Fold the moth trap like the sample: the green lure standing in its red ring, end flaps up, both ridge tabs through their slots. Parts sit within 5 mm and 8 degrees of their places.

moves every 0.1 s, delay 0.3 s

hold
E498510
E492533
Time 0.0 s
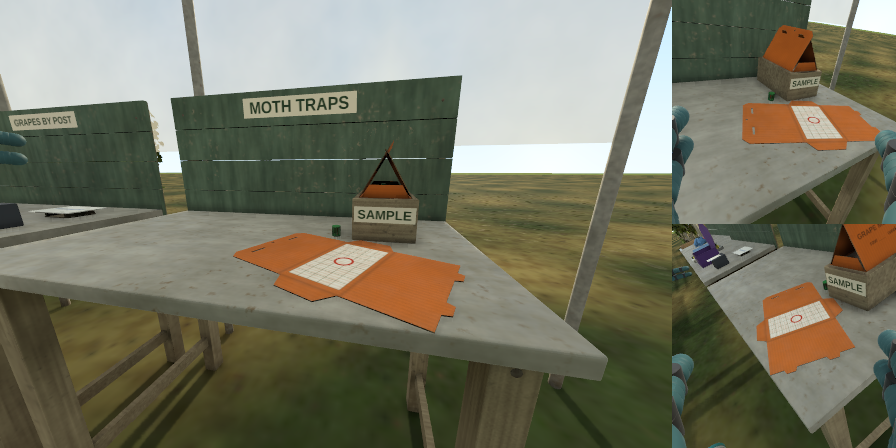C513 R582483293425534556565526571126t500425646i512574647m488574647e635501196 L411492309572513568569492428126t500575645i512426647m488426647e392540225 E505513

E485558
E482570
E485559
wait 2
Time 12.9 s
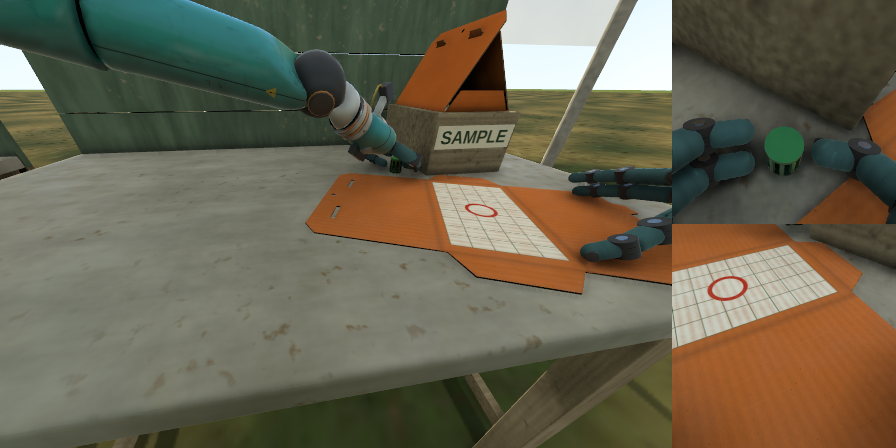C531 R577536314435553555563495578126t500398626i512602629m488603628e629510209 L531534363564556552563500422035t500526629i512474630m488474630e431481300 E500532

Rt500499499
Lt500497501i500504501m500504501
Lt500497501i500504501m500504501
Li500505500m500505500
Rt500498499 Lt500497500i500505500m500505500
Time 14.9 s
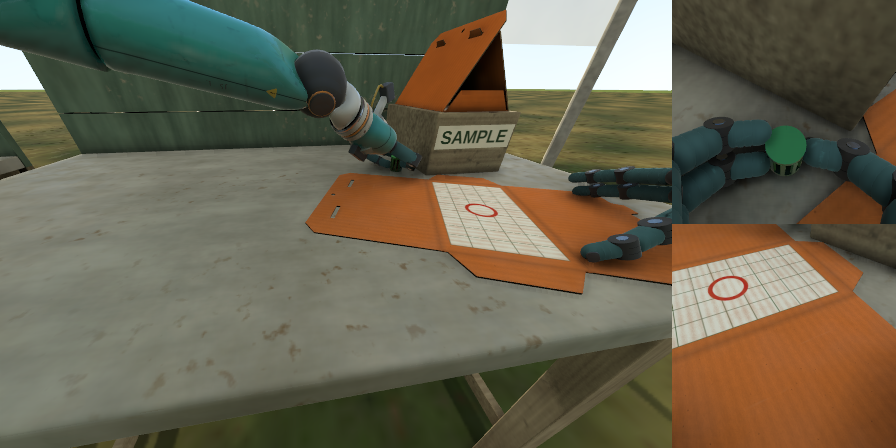C531 R577536314435553555562495578126t500398626i512602629m488603628e629510209 L532533363564556552563500422018t500519629i512484630m488484631e431481300 E500532

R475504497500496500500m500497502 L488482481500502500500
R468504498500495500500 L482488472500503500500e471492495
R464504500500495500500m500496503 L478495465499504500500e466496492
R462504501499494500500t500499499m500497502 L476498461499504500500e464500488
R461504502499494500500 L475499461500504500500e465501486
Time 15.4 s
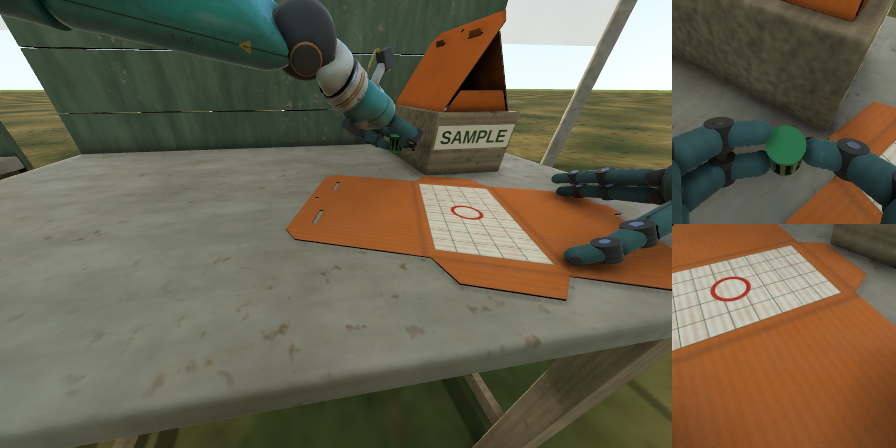C531 R569536313433553552559495581126t500398626i512602629m488603628e629510210 L528522357565556551561501421018t500519629i512484630m488484631e424475300 E500532

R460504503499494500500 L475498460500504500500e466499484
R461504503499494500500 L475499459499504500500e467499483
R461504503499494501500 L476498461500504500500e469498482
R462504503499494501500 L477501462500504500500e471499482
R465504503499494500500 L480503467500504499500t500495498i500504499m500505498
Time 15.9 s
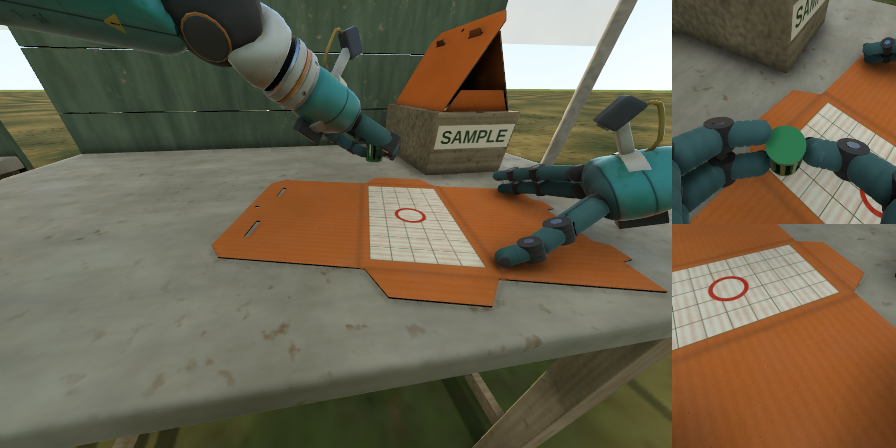C531 R549536315428553545550495586126t500398625i512602629m488602629e626514221 L514521335569556546556501417018t500519629i512484630m488484631e405475293 E500532

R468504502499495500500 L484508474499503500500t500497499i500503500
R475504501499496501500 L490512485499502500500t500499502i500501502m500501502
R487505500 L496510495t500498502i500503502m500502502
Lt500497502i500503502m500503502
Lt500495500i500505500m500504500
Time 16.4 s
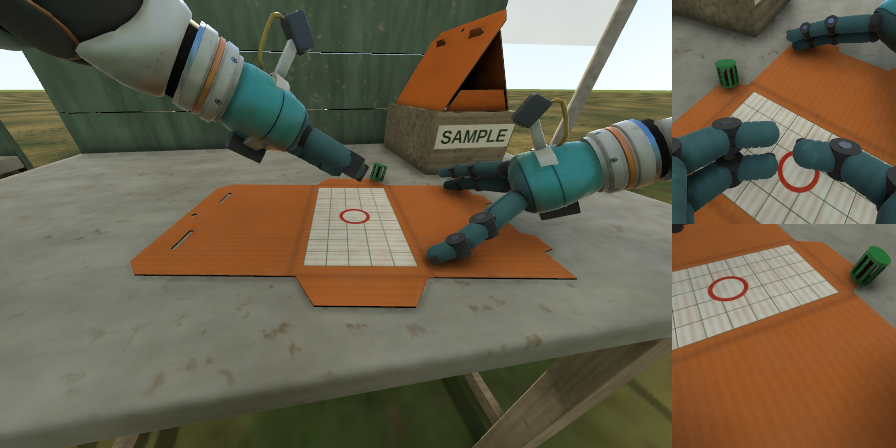C531 R531536316424553538542495591126t500398625i512602629m488602629e620519234 L504523317571556542550500414007t500514627i512489629m488489628e390475283 E500532

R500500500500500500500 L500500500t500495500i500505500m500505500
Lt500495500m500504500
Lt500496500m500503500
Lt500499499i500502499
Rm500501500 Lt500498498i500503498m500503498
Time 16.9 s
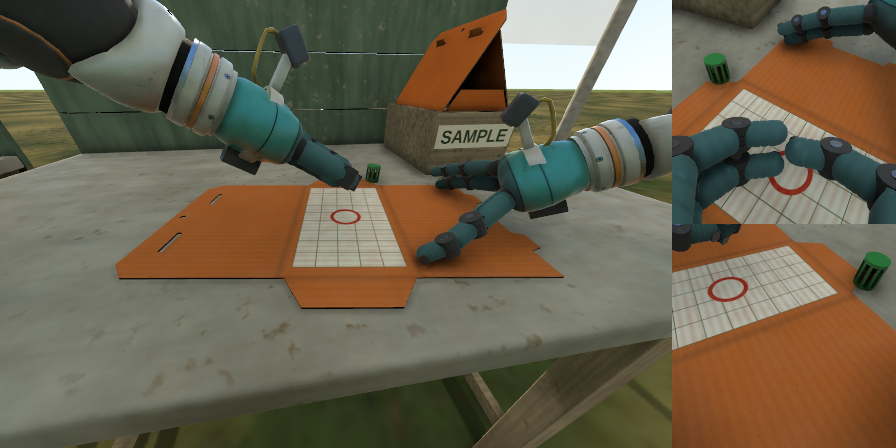C531 R530536316424553538541494591126t500398625i512602629m488601630e618520236 L503524316572556541550500413000t500509629i512494631m488494630e389477282 E500532

Rm500501499 L501501503
L503501510500499500500t500506500i500494500m500494500
L507501519499498501500t500517503i500486501m500486501
Rm500501499 L511502532499497502500t500522503i500476501m500481501
L514502541499496503500t500518500m500480500
L516502545498495503500i500487500m500486500e529489521
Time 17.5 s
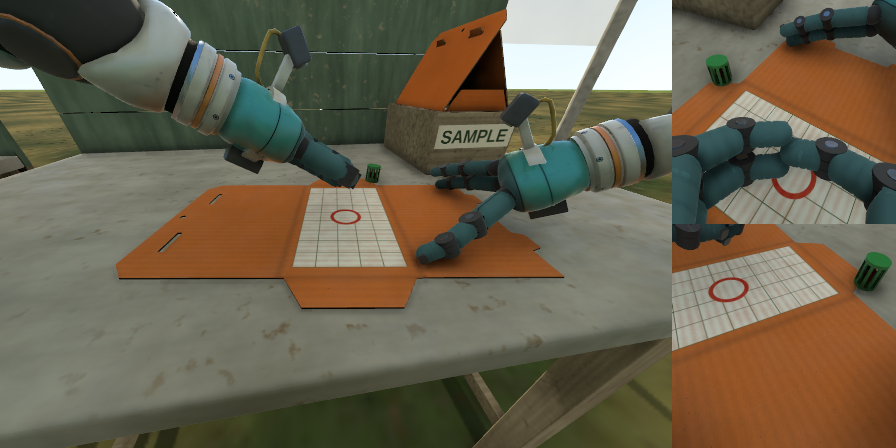C531 R530536316424553538541495591126t500398626i512602629m488601629e618520236 L504524318571556542550500414000t500507628i512496630m488496630e390477283 E500532

Rm500502499 L515501542498496502500
L511501531499497502500
Rm500501499 L506501519
L503501509500499501500
hold
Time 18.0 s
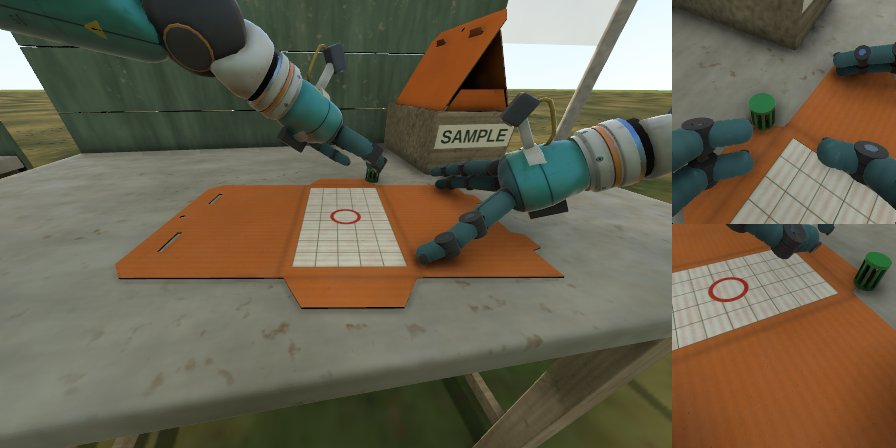C531 R530536316424553537541495591126t500398626i512602629m488602629e618520236 L511525339566560544556500417041t500530629i512472631m488472630e403473292 E500532

hold
hold
L503504503
L507509506t500496500i500503500m500503500
L510514508i500502499m500502499
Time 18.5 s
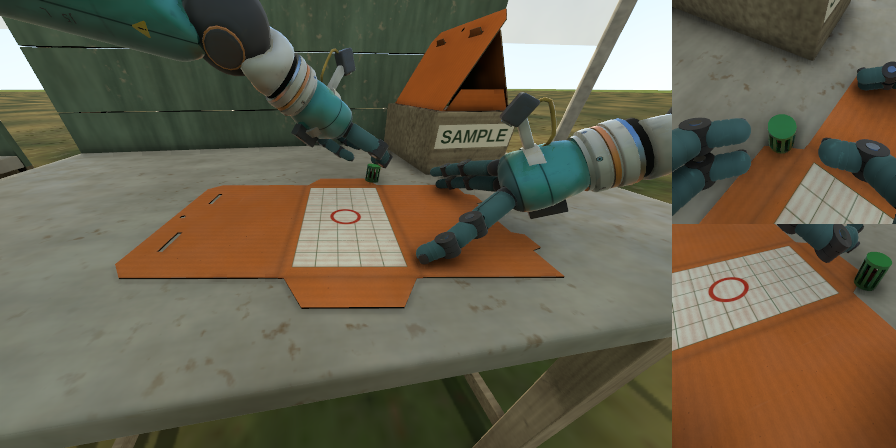C531 R530536316424553537541495591126t500398626i512602629m488602628e618520236 L513526344564562545558500418042t500531629i512471631m488471630e407472294 E500532

Rt500498498 L510516509t500495500i500503500m500503500
L509516507t500499500i500501500m500501500
L506513504t500498499i500502499m500502500
L503507502t500502500i500501500m500500501
Lt500500499i500502500m500502500
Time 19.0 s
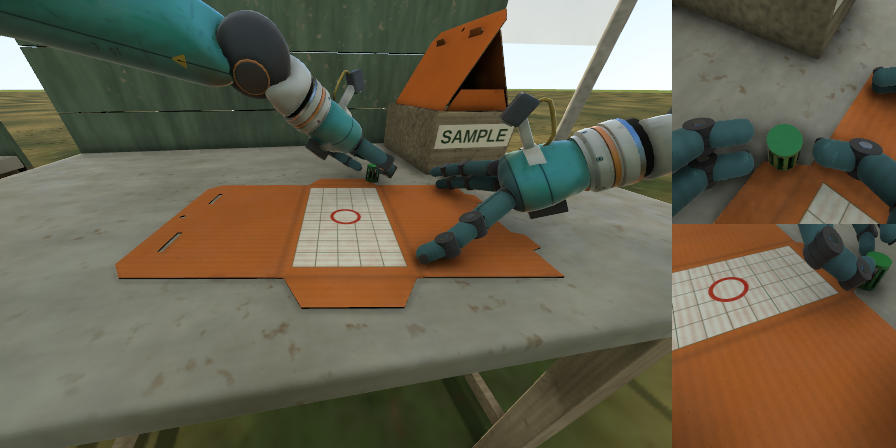C531 R530536316424553537541495591126t500398626i512602629m488602628e618520236 L517532348564562545558500418035t500526629i512474631m488474630e412475296 E500532

Lt500498500i500502500m500503500
Lt500499500i500501500m500501500
Lt500498501i500503500m500503500
Lt500496500i500505500m500505500
Rt500497497 Lt500496500
Lt500496500i500505500m500505500
Li500505500m500505500
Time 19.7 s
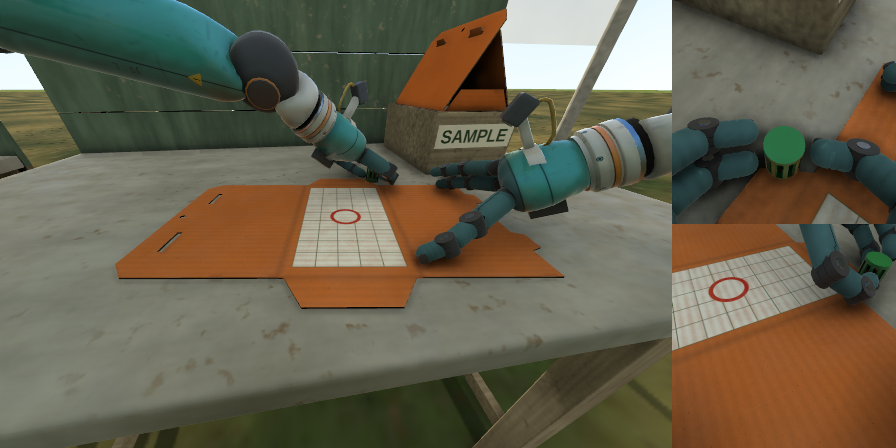C531 R530536316424553537541495591126t500399626i512602629m488602628e618520236 L518534349564562545558500418031t500525629i512476630m488476630e414478296 E500532

Lt500497500i500505500m500505500
Lt500502500i500505500m500502500
Rt500497496 Lt500500499i500500499
Lt500497498i500501499m500502499
Rt500496496 Lt500494498i500501499m500503498
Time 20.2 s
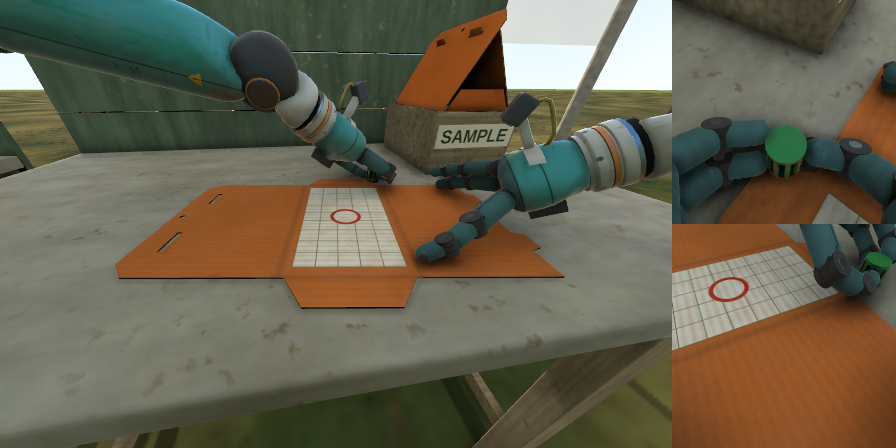C531 R530536316424553537541495591126t500399626i512602629m488602628e618520236 L518534349564562545558500418020t500521630i512483631m488483631e414478296 E500532

R500501501 Lt500495498i500503499m500504498
Rt500495495 Lt500495499i500504499m500505498
Li500505498
Lt500496499i500504499
Lt500497499i500503499m500504499
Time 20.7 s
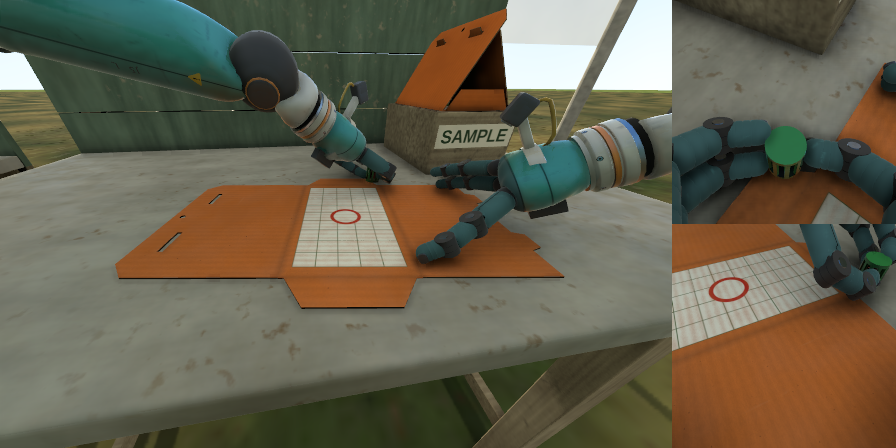C531 R530536316424553537541495591126t500399626i512602629m488602628e618520236 L518534349564562545558500418019t500520629i512484630m488483631e414478296 E500532

Rt500495495
Rt500495494 L500500500
L498496499499500501500
L497491498498499502500
L494485497497498503500e498479502
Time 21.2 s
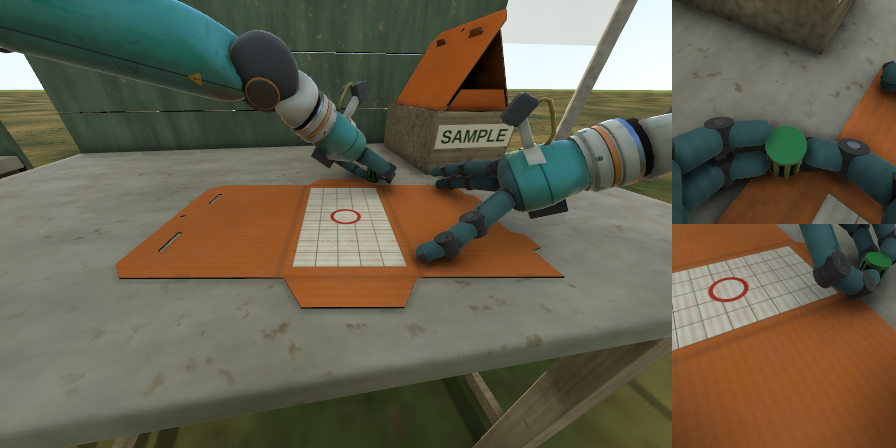C531 R530536316424553537541495591126t500399626i512602629m488602628e618520236 L518534349564562545558500418018t500520629i512484631m488483631e414478296 E500532

L492482494495497504500
L489485492492494503500
L488493491489490503500
Rt500494495 L488496491488488502500
Rt500493494 L488498490487487501500
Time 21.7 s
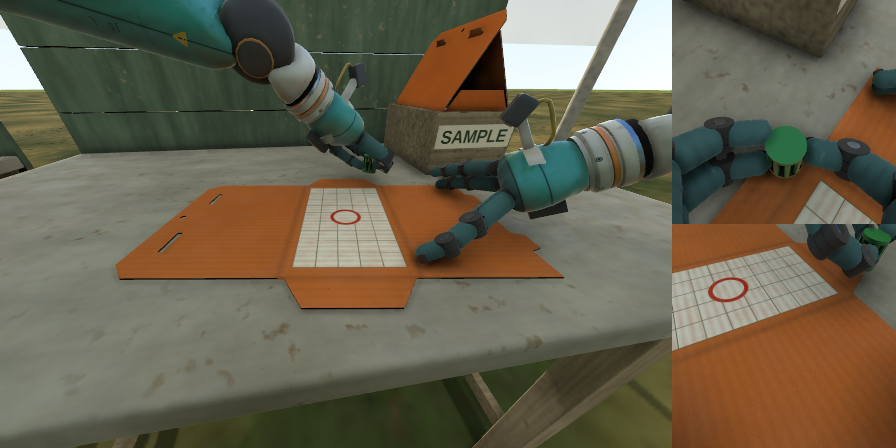C531 R530536316424553537541495591126t500399626i512602629m488602628e618520236 L516528347560566544560499420018t500520629i512484631m488484631e413470297 E500532

L487500489487486501500
L487500490487487502500
L487500490487487502500
Rt500495495 L487499490487486502500
L488500490487486501500e499492500
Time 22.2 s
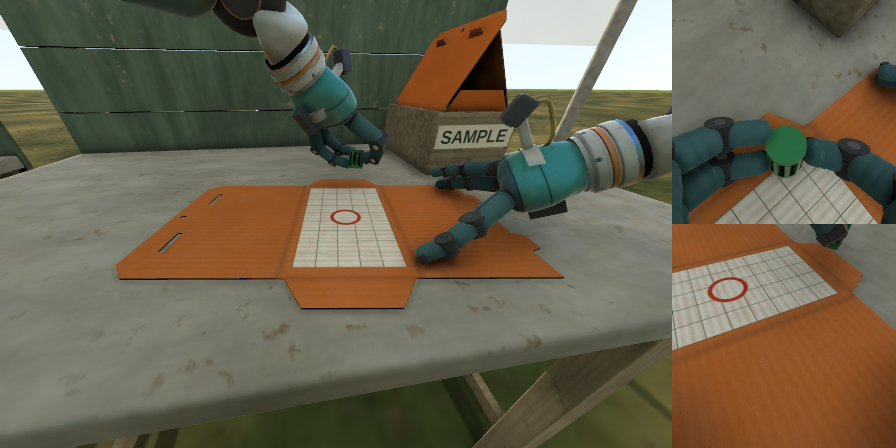C531 R530536316424553537541495591126t500398626i512602629m488602629e618520236 L509527341549578540576484437018t500520629i512484631m488484631e411466296 E500532

Rt500496495 L488500490487487501500
L487501490487487502500
L487499490487487502500
L487500490487487502500
L487500491487487501500
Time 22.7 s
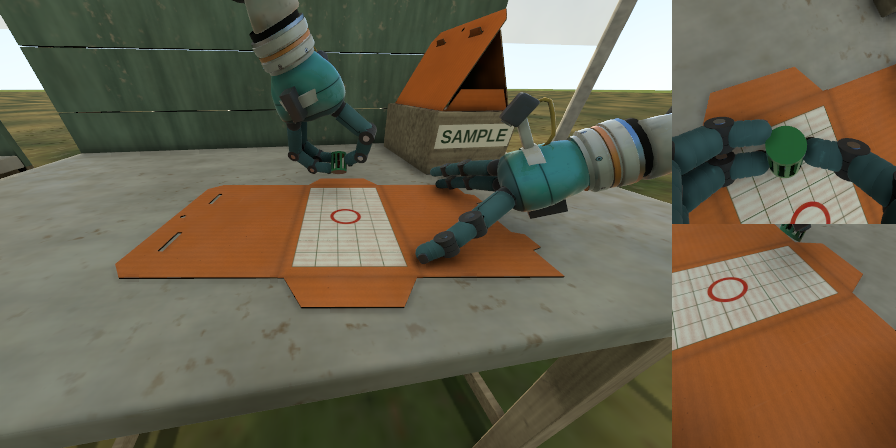C531 R530536317424553538541495591126t500398626i512602629m488602629e618520236 L501527335538588530589474464018t500520629i512484631m488484631e410462296 E500532

L487501491487486501500
Rt500495495 L487501490487486502500
L487500490487487502500
L487500491487487501500
L487501490487487501500
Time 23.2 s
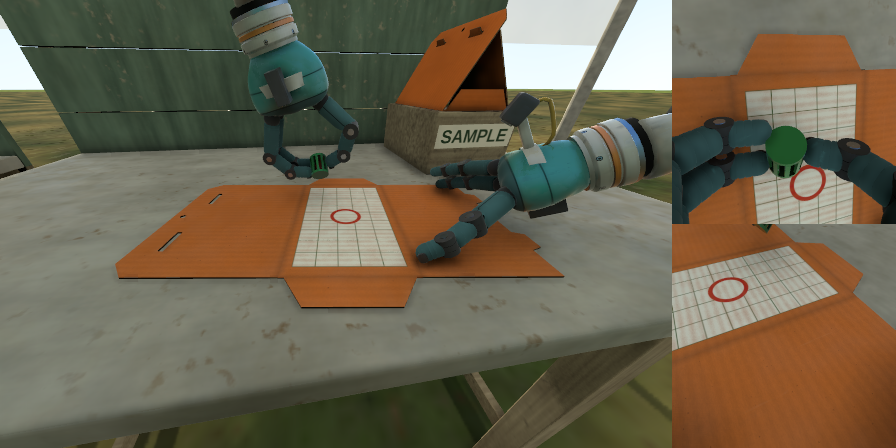C531 R530536316424553537541495591126t500399626i512602629m488602629e618520236 L494527329529594516596471495018t500520629i512484631m488484631e408460295 E500532

L487501490487487502500
L487501490487487502500
L487501491487486502500
L486500491487486502500
L486500490487487501500
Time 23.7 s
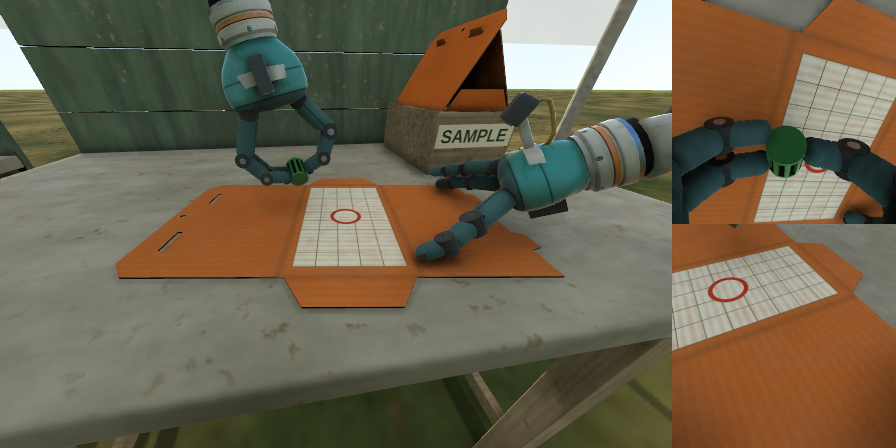C531 R530536316424553537541495591126t500399626i512602629m488602629e618520236 L487527323525597498594476525018t500520629i512484631m488484631e405460294 E500532

Rt500496496 L487501490487487501500
L487501491487487501500
L488502491488487501500e492500495
L489505492488486500500e491501494
L492509495489487498500
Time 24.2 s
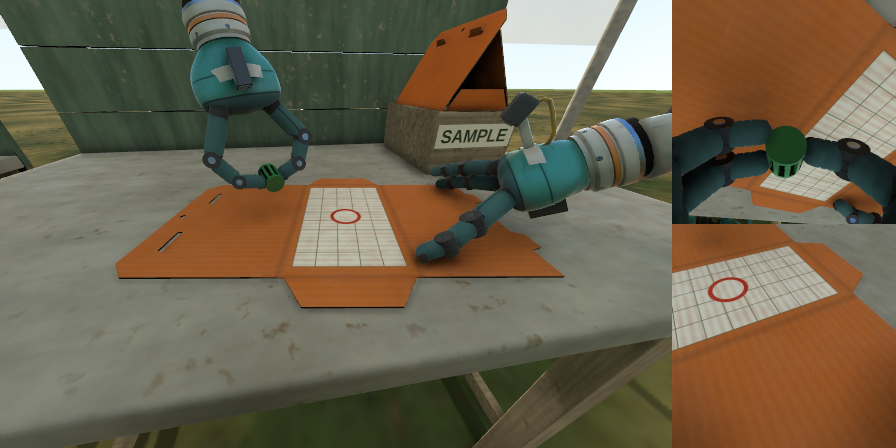C531 R530536316424553537541495591126t500399626i512602629m488602629e618520236 L479527318525595481584489553018t500520629i512484631m488484631e401461292 E500532

L496512497491488496500
Rt500497496 L499510499495490496500
Rm500501499 L499507500497494497500
L500504500499497498500
hold
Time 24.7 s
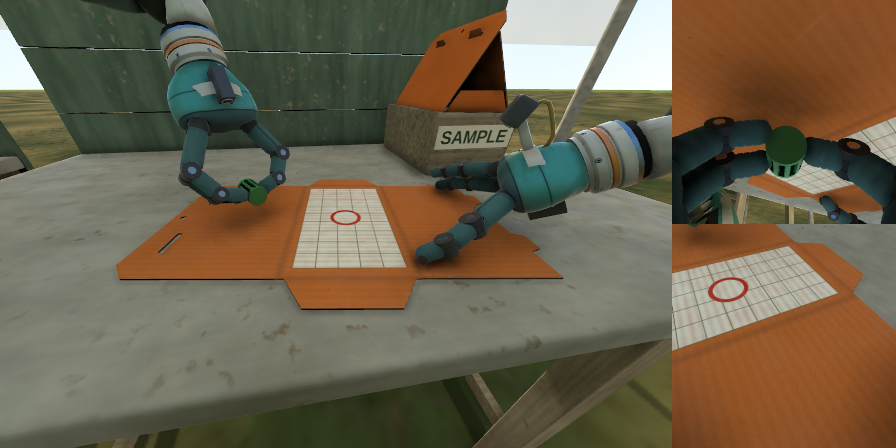C531 R530536316424553537541495591126t500399626i512602629m488602629e618520236 L475531314534589468568500573018t500520629i512484631m488484631e397464289 E500532

hold
L500501500
L500503500501500502500
L500506500503500503500
Rt500495496 L501507501504500504500
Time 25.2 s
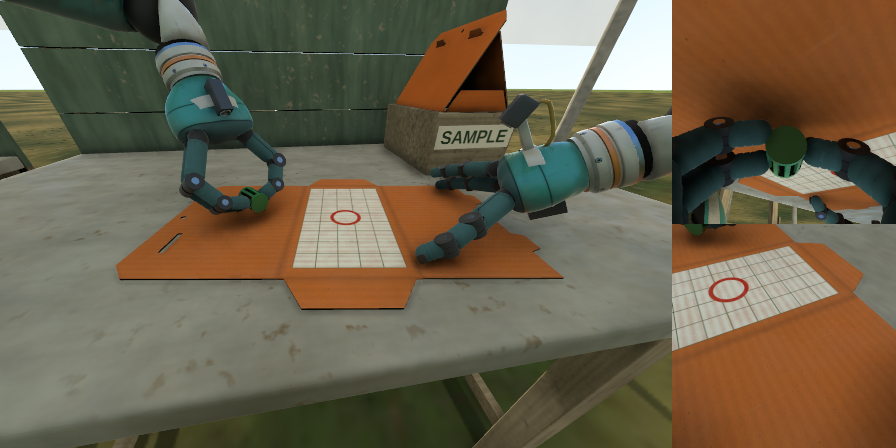C531 R530536316424553537541495591126t500400627i512602629m488602628e618520236 L474533314538587469564500577018t500520629i512484631m488484631e395466288 E500532

L500506500503500504500
L500504500502501503500
hold
Rt500497496 Lm500505497
Li500504498
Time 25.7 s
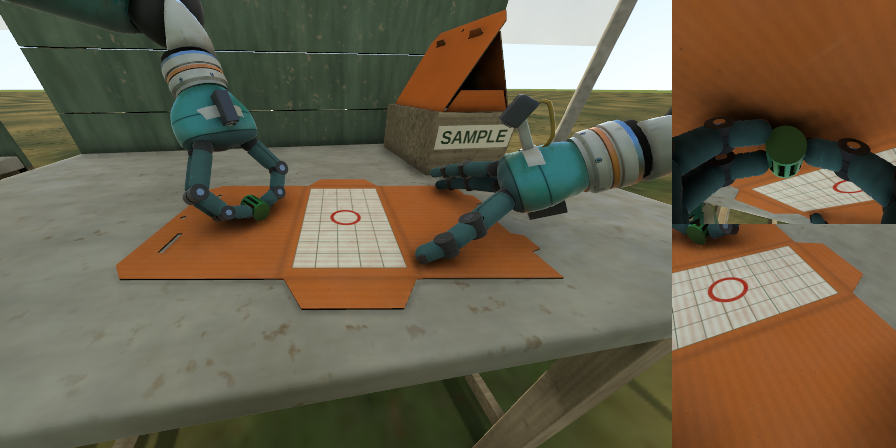C531 R530536316424553537541495591126t500399626i512602629m488602629e618520236 L474536314533590473564500577018t500520629i512484630m488484631e396466288 E500532

Lt500496498
Rt500496496 Lt500497499i500503499m500504498
Lt500499500i500501500m500501500
Lt500501500i500499500m500499500
Lt500502499i500497500m500497500
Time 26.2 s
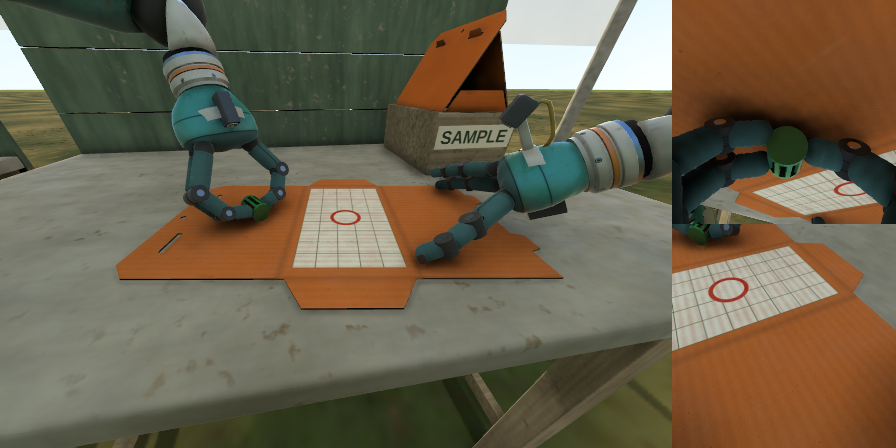C531 R530536316424553537541495591126t500400627i512602629m488602628e618520236 L474536314532591473564500577018t500520629i512485630m488484630e396466289 E500532

Lt500503499i500496500m500496500
Lt500504500i500495500m500495500
Lt500505500i500490501m500493500
Lt500503500i500490501
Li500491501
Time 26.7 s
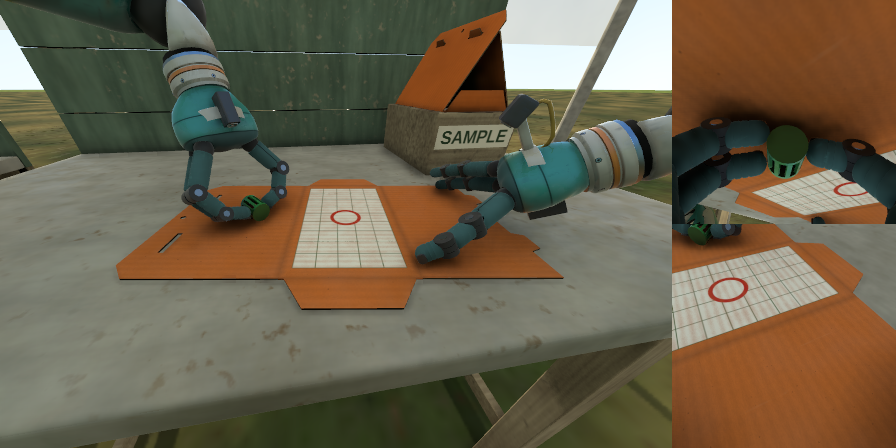C531 R530536316424553537541495591126t500400627i512602629m488602628e618520236 L474536314532591473564500577024t500523629i512482630m488481630e396466289 E500532

Rt500496497 Li500493501
Lt500502500i500492501m500497500
Rt500497497 L500498500t500503500i500492501m500496500
L500494500500501500500
L500488500500504500500i500499501
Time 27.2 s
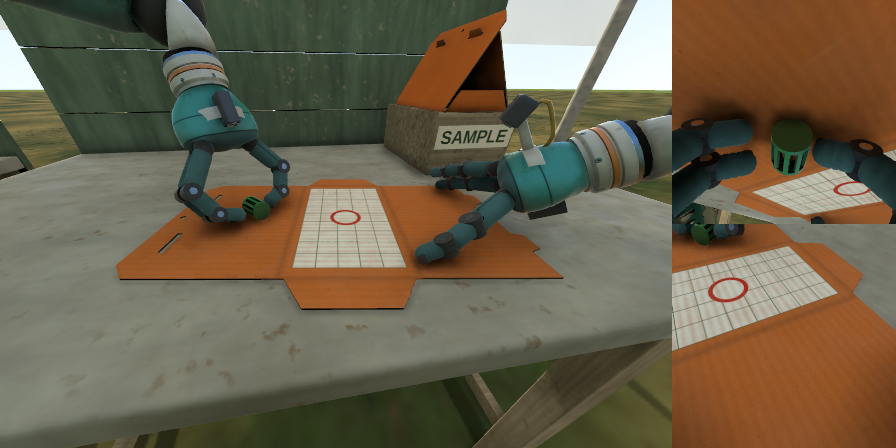C531 R530536316424553537541495591126t500399626i512602629m488602628e618520236 L474536314532591473564500577036t500527629i512473630m488475630e396466289 E500532

L500485500500507500500i500503500
L500488501500511500500i500505500
L501492501499514500500
Rt500498498 L501495501499517500500
L500498500499518500500
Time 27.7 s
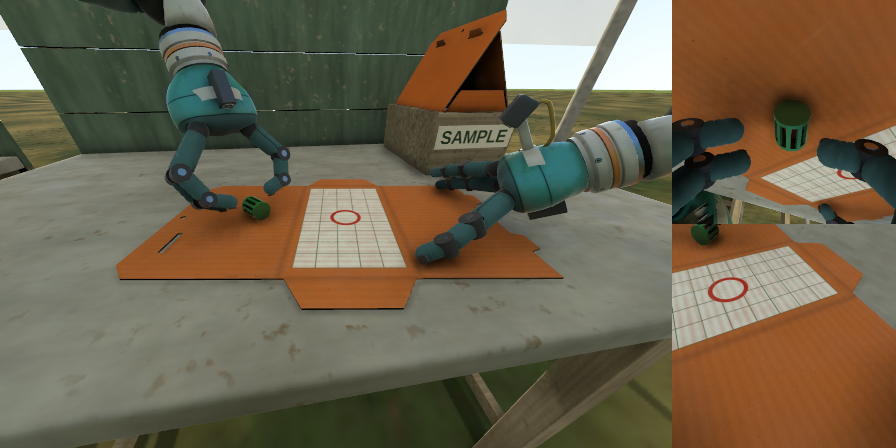C531 R530536316424553537541495591126t500399626i512602629m488602629e618520236 L474531314530591471570500572043t500530629i512468631m488471631e397464289 E500532

L500499500499519500500
L500499501499519500500
L500499501499519500500
L500499501499519500500
L500499500499519500500
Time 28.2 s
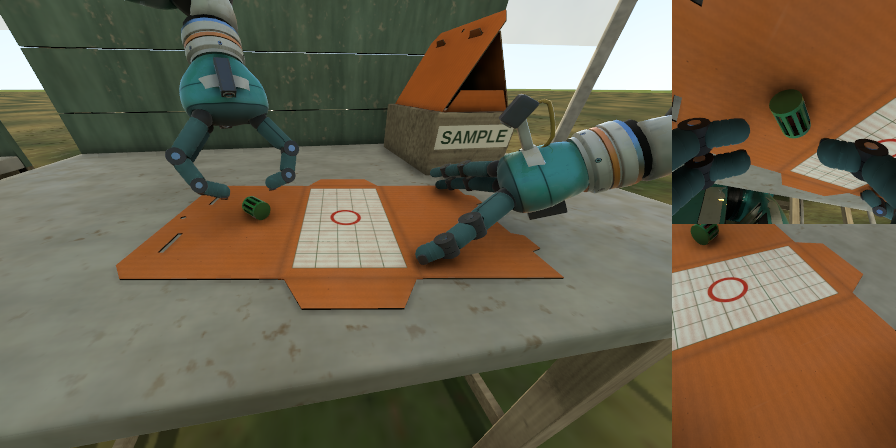C531 R530536316424553538541495591126t500399626i512602629m488602629e618520236 L474529314519590461590501545042t500530629i512471631m488471631e403464293 E500532

Rt500499498 L500499500499519500500
L501499500499519500500
L501499501500519500500
L500499501500519500500
L500499500499519501500e514496505
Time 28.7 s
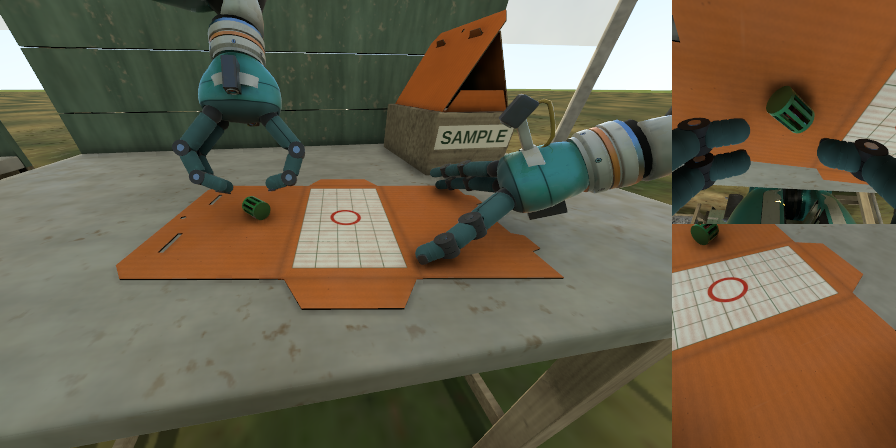C531 R530536316424553537541495591126t500399626i512602629m488602629e618520236 L474528314504589455600501510042t500530629i512471631m488471631e411465297 E500532

Rt500497498 L500499500499519501500
L500499500499519500500
L500499500499519500500
Rt500498498 L500499500499519500500e512492503
Rm500502499 L501498500499519500500e513486503
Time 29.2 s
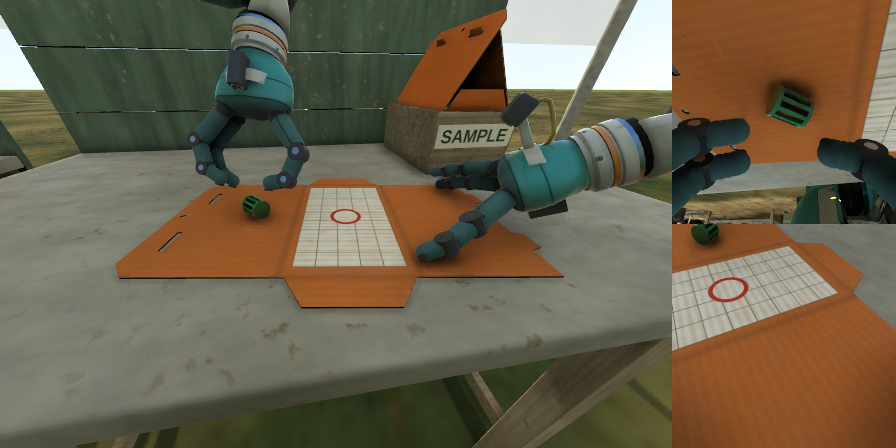C531 R530536316424553537541495591126t500399626i512602629m488602628e618520236 L473527314487589456596501474042t500530629i512471631m488471631e419464299 E500532

L501498500499519500500
L500500500499519500500e510492502
Rm500499500 L500500500500519501500e510487501
L501500500500519501500
L501499500500519500500
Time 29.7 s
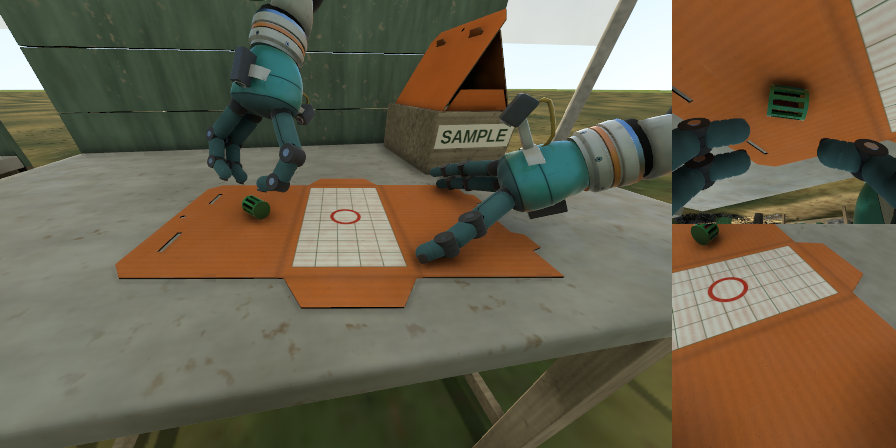C531 R530536316424553537541495591126t500399626i512602629m488604627e618520236 L473527314472588462580500441042t500530629i512471631m488471631e425460301 E500532

Rm500499500 L500500500500518500500
L500500500500518501500e508489500
L500501500499519501500e511483500
L501500500500519501500
Rm500502498 L500500500500519501500
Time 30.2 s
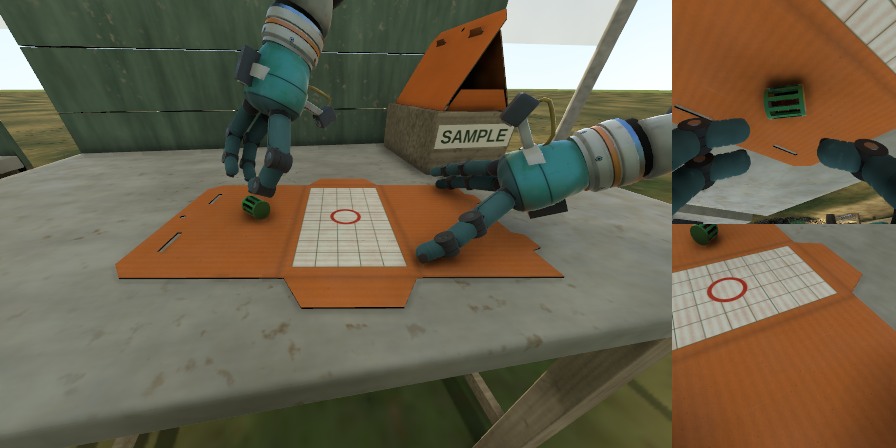C531 R530536317424553538541495591126t500399626i512602629m488602629e618520236 L473527314460588475555501416042t500530629i512471631m488471631e430456301 E500532

Rt500499499 L500500500500519500500
Rm500503498 L500500500499519500500
L500500500499519501500
Rt500499499m500502498 L500500500500519501500
L501500500500519500500
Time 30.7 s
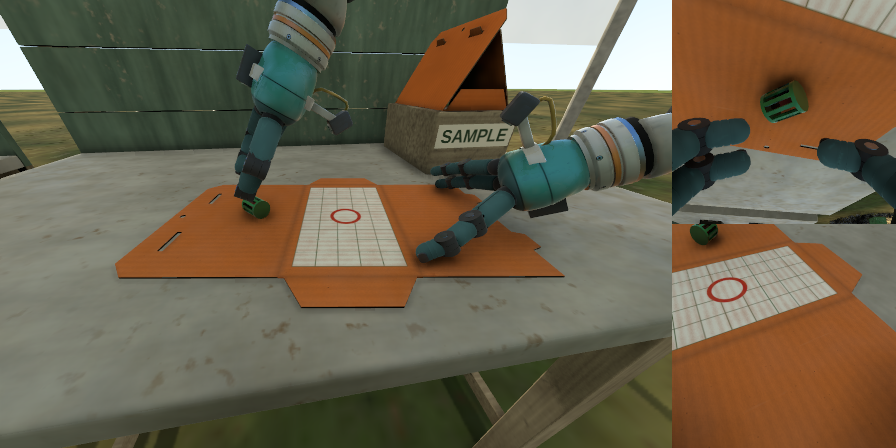C531 R530536317424553538541495591126t500398626i512602629m488601629e618520236 L473527314453588491520501402042t500530629i512471631m488471631e433451301 E500532

L500500500500519500500
L500501500500518501500
L500501500500518501500
L500500500500519501500
L499500500500519501500
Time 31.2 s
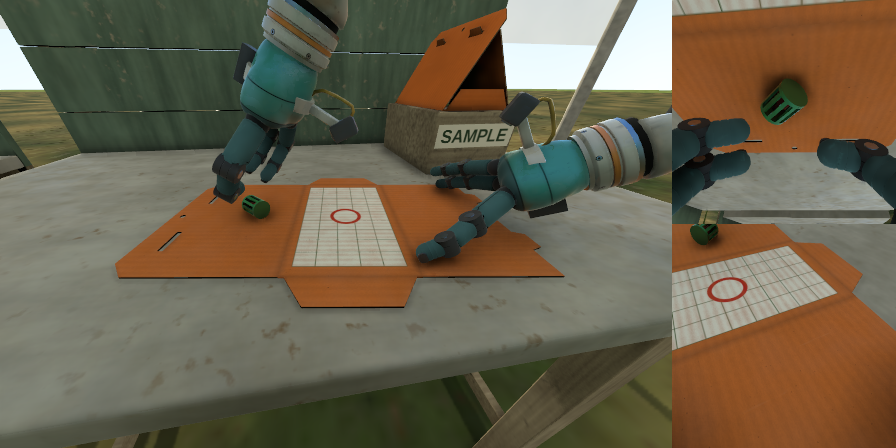C531 R530536317424553538541495591126t500398626i512602629m488602629e618520236 L473527315452587509484501401042t500530629i512471631m488471631e433449301 E500532

L499500500499519500500
L500500500499518500500e494494498
Rm500502498 L500500500500516501500
L500501500500512501500
L499500501500508500500
